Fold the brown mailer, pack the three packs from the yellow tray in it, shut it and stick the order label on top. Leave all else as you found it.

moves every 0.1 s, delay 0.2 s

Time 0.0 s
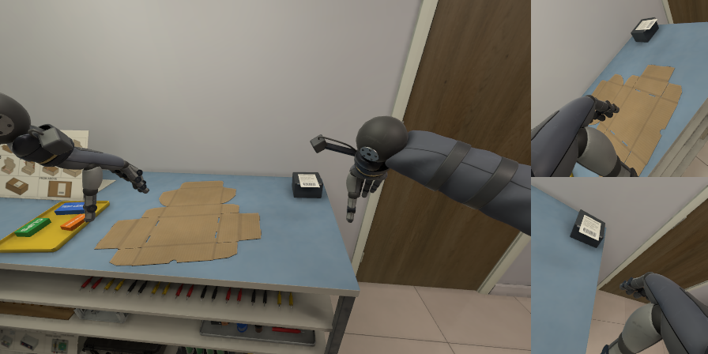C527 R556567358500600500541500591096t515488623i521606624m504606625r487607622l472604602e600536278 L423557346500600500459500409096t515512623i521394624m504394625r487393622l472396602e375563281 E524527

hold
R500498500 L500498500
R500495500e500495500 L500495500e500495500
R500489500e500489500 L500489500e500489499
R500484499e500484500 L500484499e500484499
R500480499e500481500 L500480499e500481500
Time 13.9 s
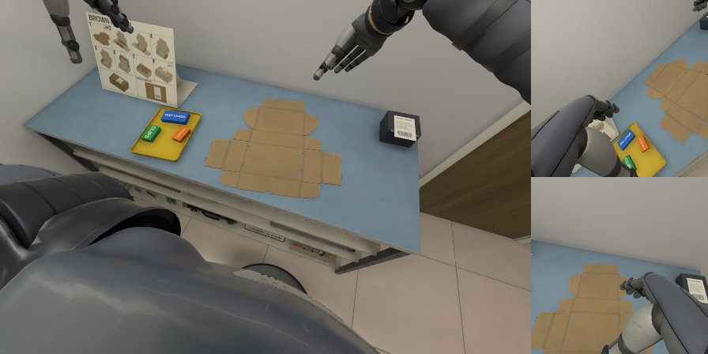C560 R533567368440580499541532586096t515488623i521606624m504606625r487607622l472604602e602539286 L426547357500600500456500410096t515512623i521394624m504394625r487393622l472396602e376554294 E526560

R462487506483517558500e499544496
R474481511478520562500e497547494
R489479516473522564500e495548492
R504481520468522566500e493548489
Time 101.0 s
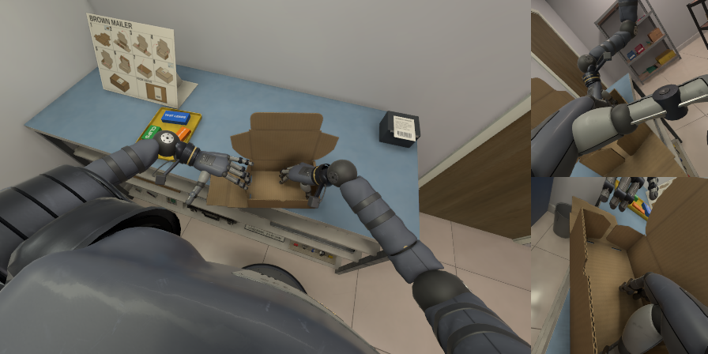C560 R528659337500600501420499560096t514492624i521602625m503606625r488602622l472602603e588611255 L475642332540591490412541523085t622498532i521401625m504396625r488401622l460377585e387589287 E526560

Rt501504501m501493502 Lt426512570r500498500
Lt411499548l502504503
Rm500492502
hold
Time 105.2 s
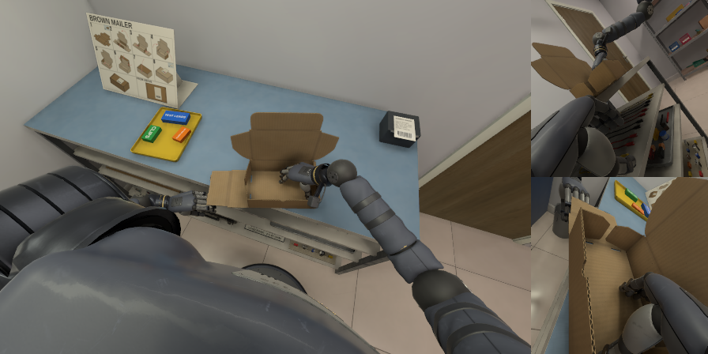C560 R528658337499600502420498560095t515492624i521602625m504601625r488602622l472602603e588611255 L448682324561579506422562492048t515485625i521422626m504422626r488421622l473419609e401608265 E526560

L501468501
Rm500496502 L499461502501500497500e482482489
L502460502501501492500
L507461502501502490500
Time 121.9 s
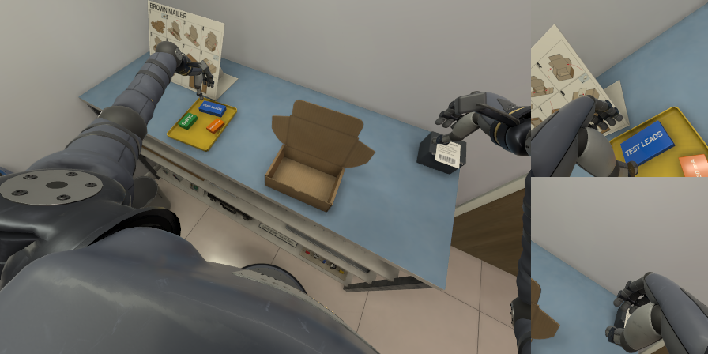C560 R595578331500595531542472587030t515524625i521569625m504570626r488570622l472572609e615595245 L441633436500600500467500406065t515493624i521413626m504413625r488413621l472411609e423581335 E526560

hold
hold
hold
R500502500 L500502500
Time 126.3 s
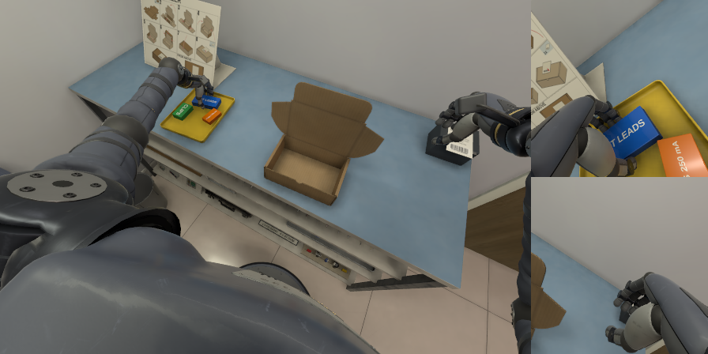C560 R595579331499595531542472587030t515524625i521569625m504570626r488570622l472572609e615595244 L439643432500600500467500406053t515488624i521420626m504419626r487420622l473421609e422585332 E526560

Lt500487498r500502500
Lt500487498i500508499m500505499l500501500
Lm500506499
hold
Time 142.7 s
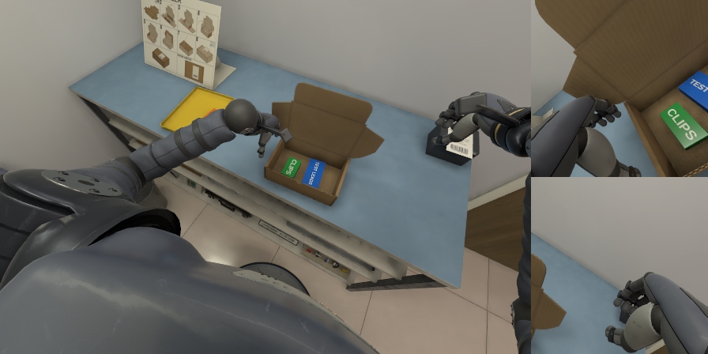C560 R595579331499595531542472587030t515524625i521569625m504570626r488570622l472572609e616595244 L502624362500600500453500411082t515501624i521405625m504405626r488405622l473405607e419601316 E526560

L462505536500502500500
L463507537500503500500
L464508539500503500500
L465508539500503500500
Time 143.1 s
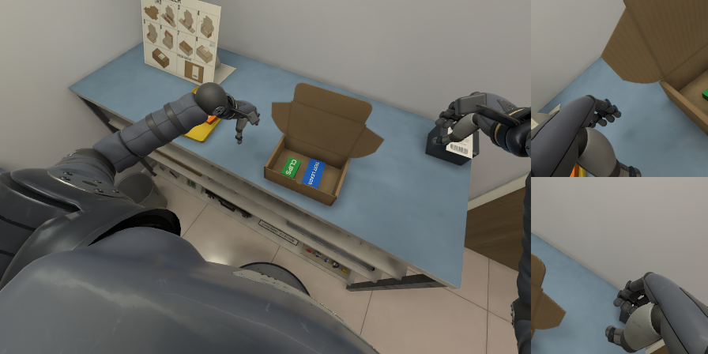C560 R595579331499595531542472587030t515524625i521569625m504570626r488570622l472572609e616595244 L485626377500600500450500414082t515502624i521405625m504405626r488405622l473405607e405592314 E526560

L465508538500503500500
L463508537501502500500
L462508536501502500500
L461507534500503500500
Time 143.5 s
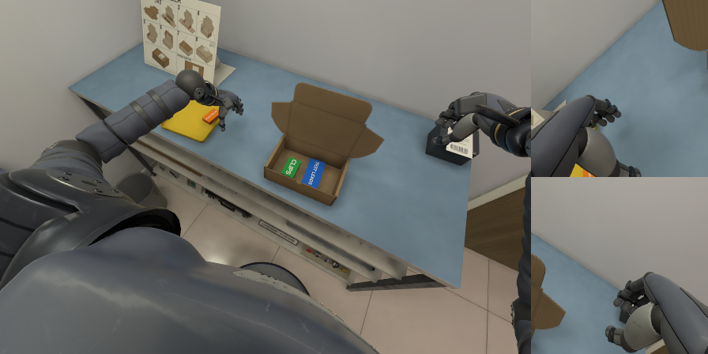C560 R595579331499595531542472587030t515524625i521569625m504570626r488570622l472572609e615595244 L469630393500600500446500416082t515502624i521405625m504405626r488405622l473405607e401586315 E526560

L461506532500503500500
L466505526501502501500
L474503518501502501500
L485501509
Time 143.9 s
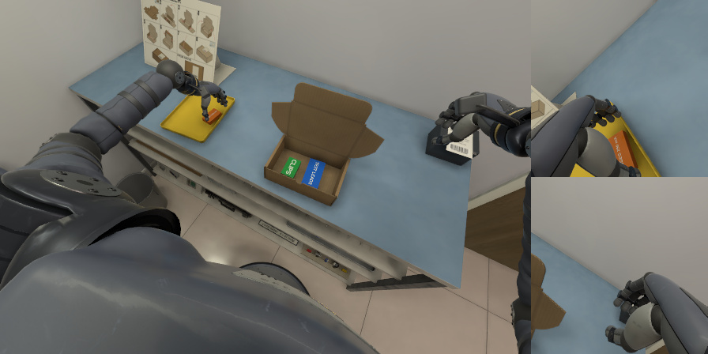C560 R595579331499595531542472587030t515524625i521569625m504570626r488570622l472572609e616595244 L452633408501600499443500418082t515502624i521405625m504405626r488405622l473405607e401584318 E526560

L495500502500500500500
hold
hold
L501511500t500499500i500501500
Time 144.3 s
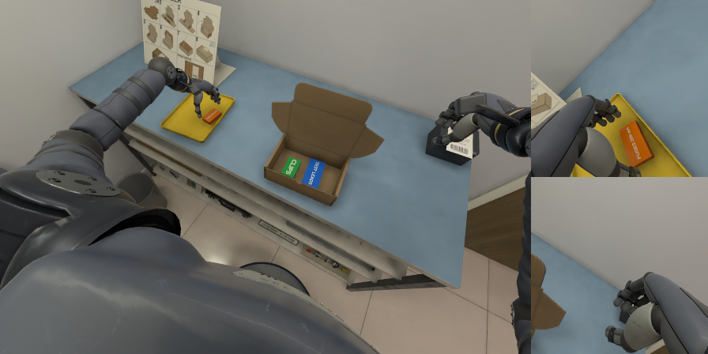C560 R595579331499595531542472587030t515524625i521569625m504570626r488570622l472572609e616595244 L447634411500600500442500419082t515502624i521405625m504405626r488405622l473405607e402583319 E526560

L501521500m500501500
L501524500
L500521500
L500513499
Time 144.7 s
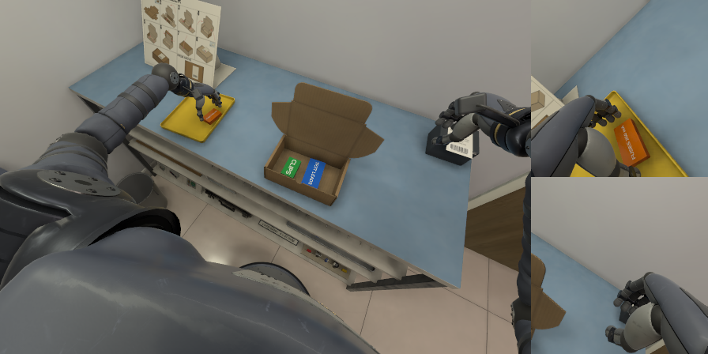C560 R595579331499595531542472587030t515524625i521569625m504570626r488570622l472572609e616595244 L447639411500600500442500419080t515501624i521406625m504405626r488405622l473405607e403585319 E526560

L500504499
hold
hold
hold
hold
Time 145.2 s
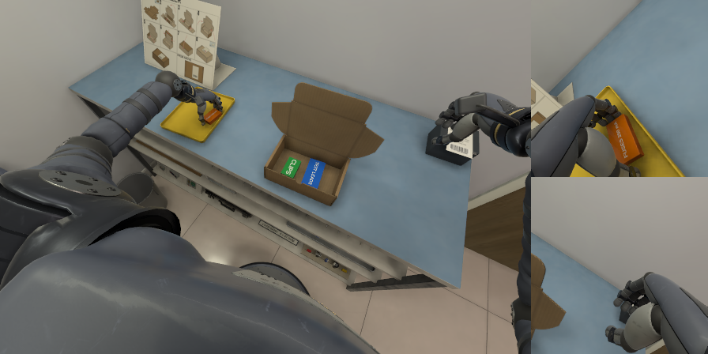C560 R595579331499595531542472587030t515524625i521569625m504570626r488570622l472572609e615595244 L447644411500600500442500419080t515501624i521406625m504406626r488405622l473405607e405587319 E526560

Lt500495500i500505500m500505500r500504500l500504502
hold
Lt500495500i500505500m500505500l500504502
Lt500495500i500505500m500505500r500504500l500504501
Lt500495500i500505500m500505500r500504500l500506501
Lt500499500i500505500m500505500r500504500l500504500
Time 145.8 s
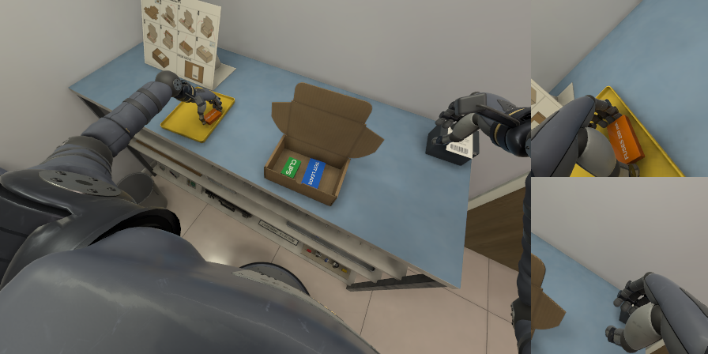C560 R595579331499595531542472587030t515524625i521569625m504570626r488570622l472572609e615595244 L447644411500600500442500419071t515496624i521411625m504410626r488409622l473408608e405587319 E526560

Lt500496500i500501500m500500499r500506500l499502499
Lt500490500i500503500m500501499
Lt500484500i500505500m500501499
Li500506500m500503500
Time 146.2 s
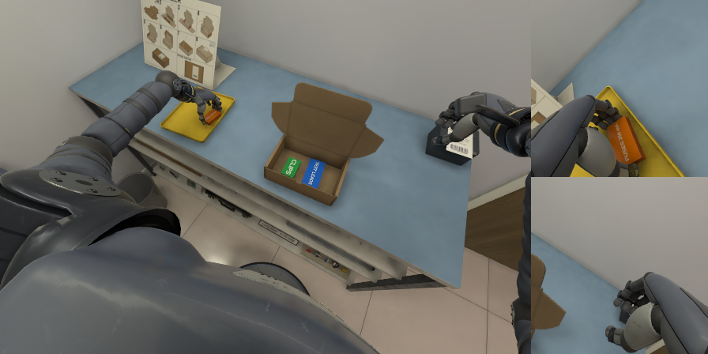C560 R595579331499595531542472587030t515524625i521569625m504570626r488570622l472572609e616595244 L447644411500600500442500419067t515496624i521414625m504414626r488414622l473417611e405587319 E526560

Li500508500m500506500r500503500l500501500
Li500509500l500501500
Lt501487499
hold
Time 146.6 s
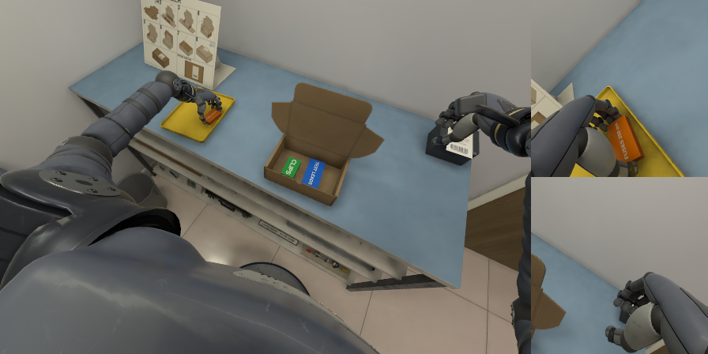C560 R595579331499595531542472587030t515524625i521569625m504570626r488570622l472572609e616595244 L447644411500600500442500419065t515493625i521413625m504412625r487417622l472417609e405587319 E526560

hold
hold
L500494500
L501482499
L508477492
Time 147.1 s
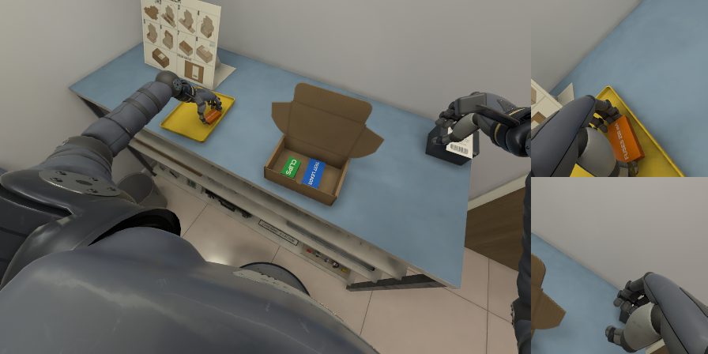C560 R595579331499595531542472587030t515524625i521569625m504570626r488570622l472572609e616595244 L447643411500600500442500419065t515493624i521413625m504413625r487419622l472417609e405587319 E526560

L521482479500499500500
L532488468500498500500
L537490463500497500500
L538492463
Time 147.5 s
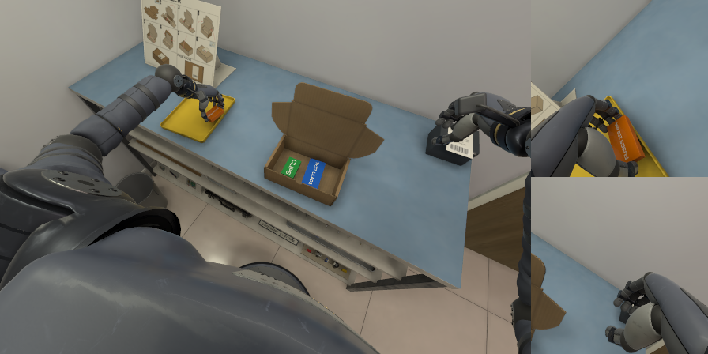C560 R595579331499595531542472587030t515524625i521569625m504570626r488570622l472572609e616595244 L453636405500600500443500418065t515493624i521413625m504413625r487419622l472417609e401584317 E526560

L538492463499498500500
L538491464499498500500
L538490464500498500500
L538491464500498500500
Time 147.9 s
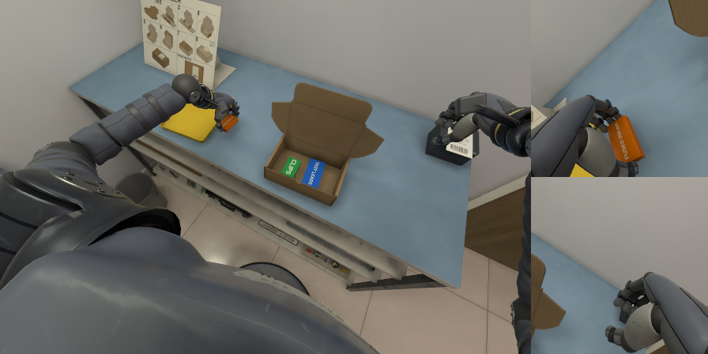C560 R595579331499595531542472587030t515524625i521569625m504570626r488570622l472572609e615595244 L470632389500600500446500416065t515493624i521413625m504413625r487419622l472417609e399585313 E526560

L539491465499498499500
L539490466499498499500
L540490467500498500500
L541491467500498500500
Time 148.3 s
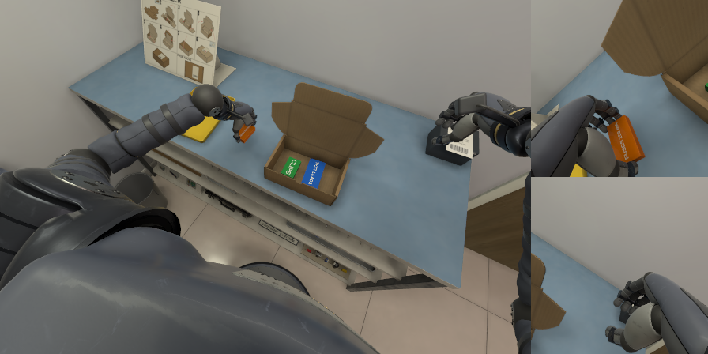C560 R595579331499595531542472587030t515524625i521569625m504570626r488570622l472572609e616595244 L486628374500600500448500414065t515493624i521413625m504413625r487419622l472417609e403591313 E526560

L542491468500498500500
L542491469499498500500e539517510
L543492470499498500500
L544494471500498500500
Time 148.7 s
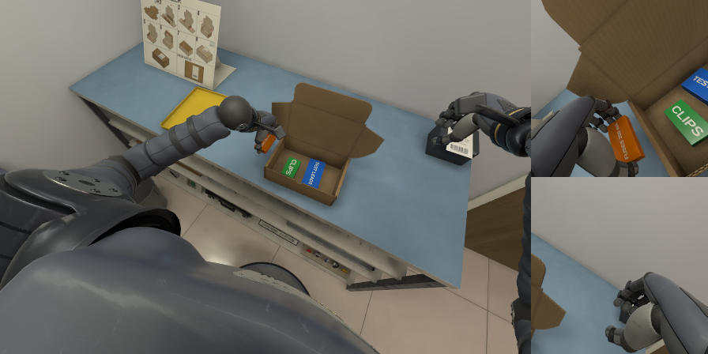C560 R595579331499595531542472587030t515524625i521569625m504570626r488570622l472572609e615595244 L504624360500600501451501413065t515493624i521413625m504413625r487419622l472417609e416600316 E526560

L545496472
L546497475500498500500
L548500478
L544502482500499500500
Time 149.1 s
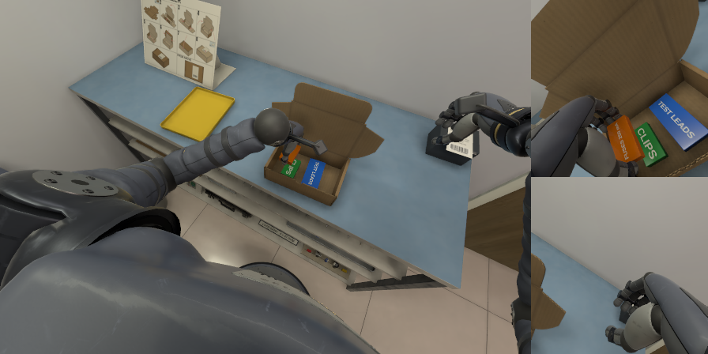C560 R595579331500595531542472587030t515524625i521569625m504570626r488570622l472572609e615595244 L523621348500600500454501411065t515493624i521413625m504413625r487419622l472417609e436607319 E526560

L536503487500499500500
L524502493e524499500
L510501497
hold
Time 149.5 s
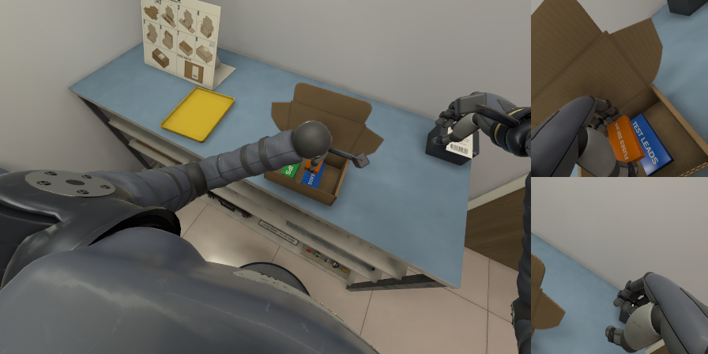C560 R595579331499595531542472587030t515524625i521569625m504570626r488570622l472572609e615595244 L540622341500600500456500410065t515493624i521413625m504413625r487419622l472417609e455610318 E526560

hold
L500500500
L500502500500499500500
L500511500
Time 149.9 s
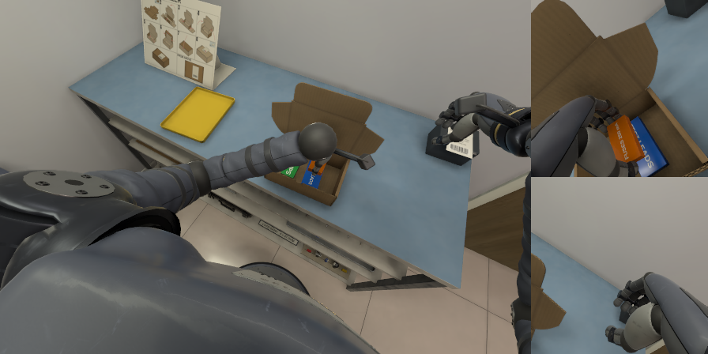C560 R595579331499595531542472587030t515524625i521569625m504570626r488570622l472572609e616595244 L542622341500600500456500410065t515493624i521413625m504413625r487419622l472417609e458610318 E526560

L500522500
L499531500
L499534500
L499527500
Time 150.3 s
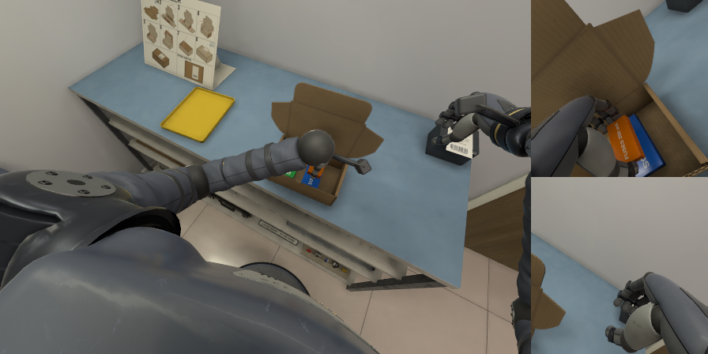C560 R595579331499595531542472587030t515524625i521569625m504570626r488570622l472572609e615595244 L542629341500600500457500410065t515493624i521413625m504413625r487419622l472417609e457611317 E526560

L500518500
L500509500
hold
hold
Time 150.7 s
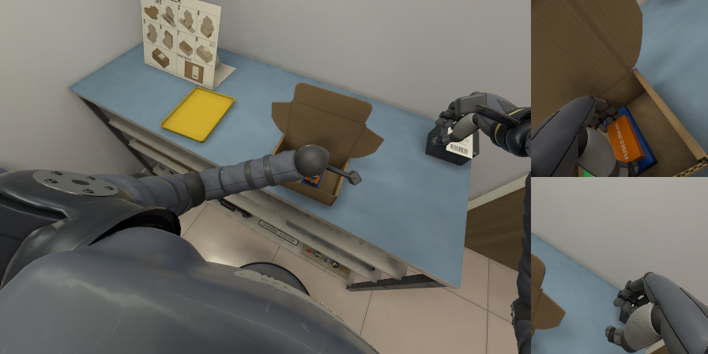C560 R595579331499595531542472587030t515524625i521569625m504570626r488570622l472572609e615595244 L542639341500600500456500410065t515493624i521413625m504413625r487419622l472417609e453614313 E526560

hold
R496499503 L500500500t500493500i499504500m500503500
R491499505 L500497500t500499500i500500501m500500501
R486498508 L500485500t500502500i500498500m500498500r500498500l500498500
R483498510 L498471500t500503500i500497500m500497500r500497500l500497500e505493511
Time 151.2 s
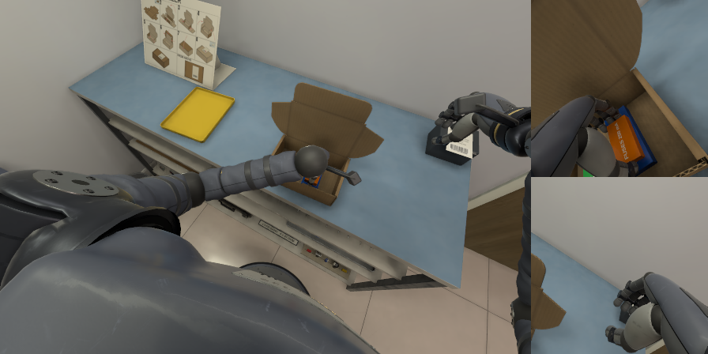C560 R595578332499595531542472587030t515524625i521569625m504570626r488570622l472572609e615595245 L542639341500600500457500410065t515493624i521413625m504413625r487419622l472417609e453614313 E526560

R480497512 L489462495498500499500t500504500i500497499m500496499r500495500l500496500e499492512
R478497513 L479459492497500498500t500505500i500496500m500496500r500491500l500492499
R477496513 L468460491494500495500m500498500r500491500l500492498
R476497513 L460463494492500493500t500502500
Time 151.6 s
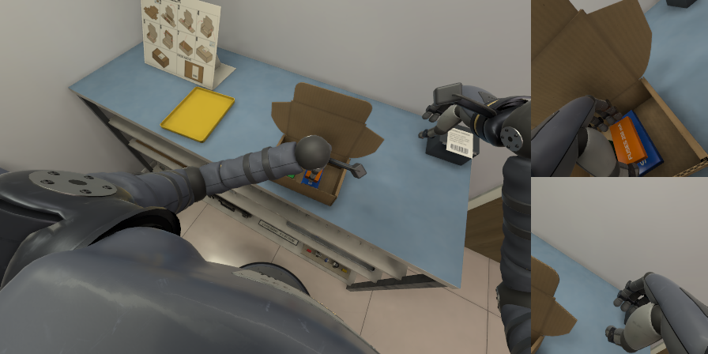C560 R588578336499595531542472587030t515524625i521569625m504570626r488570622l472572609e612594252 L540628340501600499457500410071t515496624i521410625m504410626r487416622l472414609e454611316 E526560

R477496513 L457465503489500492500
R477497513 L460465514487499491500t500499500i500501500
R477497513 L466466525486499489500e467484510
R478498513 L471468532485499488500e467478514
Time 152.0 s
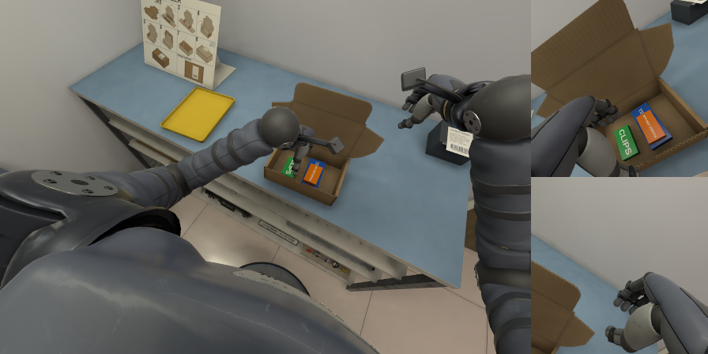C560 R578576341499595531542472587030t515524625i521569625m504570626r488570622l472572609e606593261 L525612338510599489457494410078t515500624i521407625m504407626r487407622l473409609e443610317 E526560

R477497513 L476470539485499488500
R477497513 L481474542485500487500
R478496513e492489517 L486477545485500487500
R478497513e498483516 L490480548486499488500
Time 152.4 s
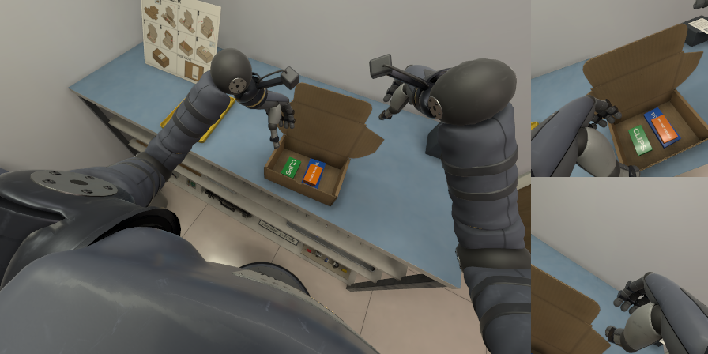C560 R568575347500595531542472587030t515524625i521569625m504570626r488570622l472572609e600592269 L513598350527591468456482412076t515499624i521408625m504407626r487407622l473410609e431603322 E526560

R478497513e498481515 L495482550486499488500
R479497513e497481515 L499485552486499488500
R480497512e498482513 L506490552486499488500
R482498510e499482512 L513495550486499489500
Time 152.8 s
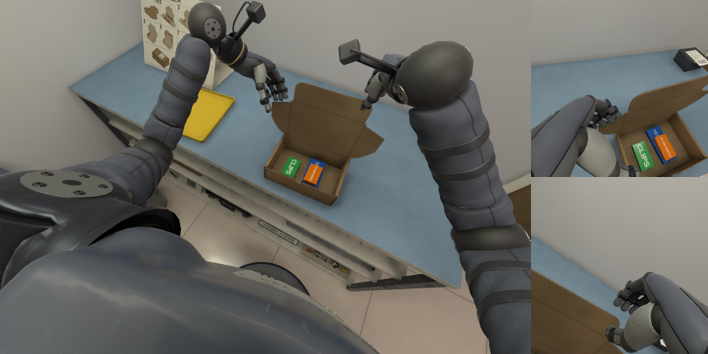C560 R558574353500595531542472587030t515524625i521569625m504570626r488570622l472572609e597585276 L508588370543575450452472417076t515499624i521408625m504407626r487407622l473410609e434597328 E526560

R487498508e499485509 L519502537490499492500
R492499505e499490506 L522507521494499495500
R495499502e499494503 L515506508
L506503501
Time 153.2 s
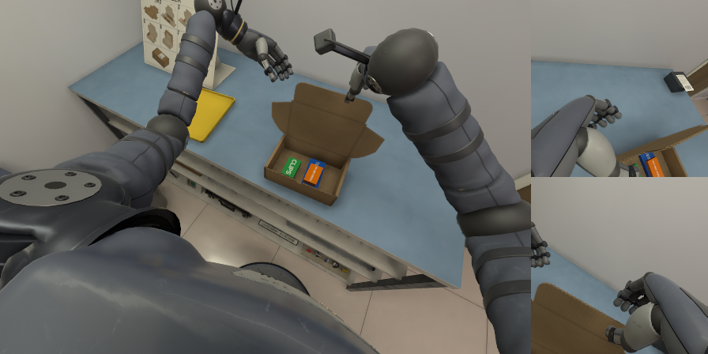C560 R551573357500595531542472587030t515524625i521569625m504570626r488570622l472572609e597578281 L513585390554556437447465423076t515499624i521408625m504407626r487407622l473410609e446588337 E526560

R499499499
L500501499500499500500
hold
hold
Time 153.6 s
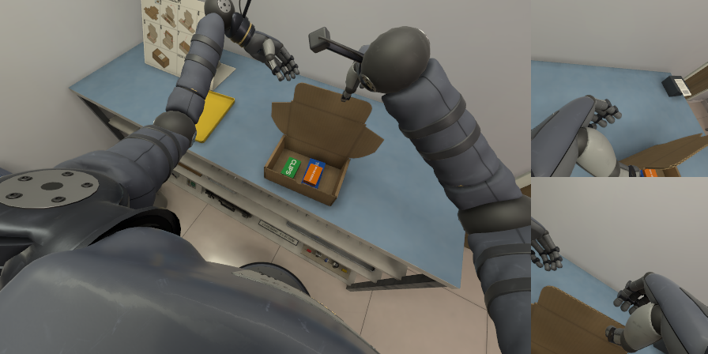C560 R549573358499595531542472587030t515524625i521569625m504570626r488570622l472572609e596577282 L517586392556554437447464423076t515499624i521408625m504407626r487407622l473410609e449587338 E526560

hold
hold
R500509502t500507500i500497501m500494500r500494500l500495500e504499498 Lt500494500i500505500m500505500r500507500l500505501
R500518505e508498496 Lr500509500l500505501
